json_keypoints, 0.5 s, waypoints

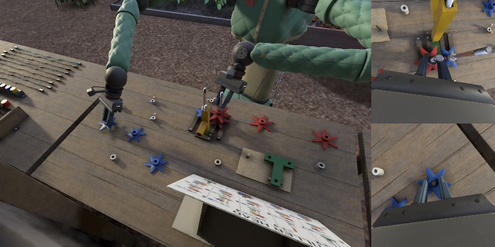R 1073 -121 41, 56 -2 -83, -3 -100 0, 27. L 710 229 111, 56 1 -83, 3 -100 0, 23. Camera 1178 544 698, -40 -47 -79, -71 70 -6
{"right": {"points": [1006.1, -119.1, 140.1, 1073.7, -97.8, 40.6, 1072.5, -144.3, 40.7]}, "left": {"points": [643.1, 227.4, 210.1, 710.8, 207.8, 110.6, 709.6, 250.5, 110.6]}}

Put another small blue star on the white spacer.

{"right": {"points": [928.9, -64.2, 201.4, 993.6, -44.6, 101.8, 996.5, -64.4, 101.8]}, "left": {"points": [642.6, 227.9, 193.4, 710.7, 196.3, 94.0, 708.9, 263.0, 93.9]}}
